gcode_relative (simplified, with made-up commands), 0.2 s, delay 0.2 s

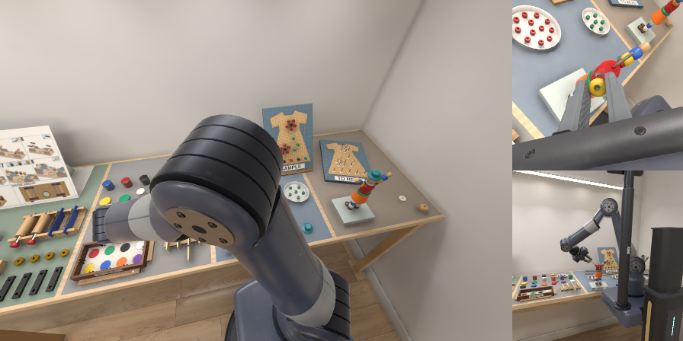R 324 196 221, 30 -79 -54, -41 -62 67, 19. Base. Camera 18 138 700, 66 -14 -74, -21 -98 0

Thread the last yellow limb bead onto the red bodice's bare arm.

G91 G1 X6.4 Y-3.4 Z1.6 A0.0 B0.0 C0.0 S10.7
